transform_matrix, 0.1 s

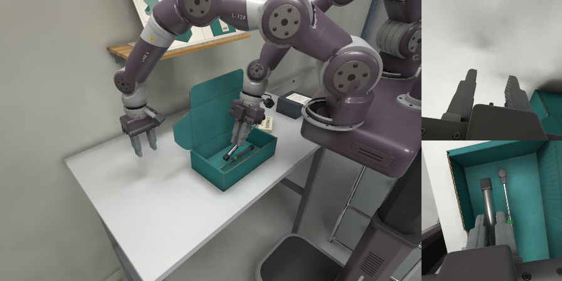R 301 229 1016, 0 34 -94, 100 1 0, 14. L 473 465 1013, -1 0 -100, 1 -100 0, 40. Base. Camera -114 715 1466, 61 -54 -58, -67 -74 -2
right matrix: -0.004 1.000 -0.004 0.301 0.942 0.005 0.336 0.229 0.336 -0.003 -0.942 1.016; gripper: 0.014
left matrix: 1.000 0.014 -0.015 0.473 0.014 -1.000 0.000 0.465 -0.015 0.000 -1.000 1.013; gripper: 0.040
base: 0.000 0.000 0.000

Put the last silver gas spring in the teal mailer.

right matrix: -0.008 1.000 -0.003 0.301 0.939 0.009 0.344 0.235 0.344 0.001 -0.939 0.962; gripper: 0.008
left matrix: 1.000 0.014 -0.015 0.473 0.014 -1.000 0.000 0.464 -0.015 0.000 -1.000 1.013
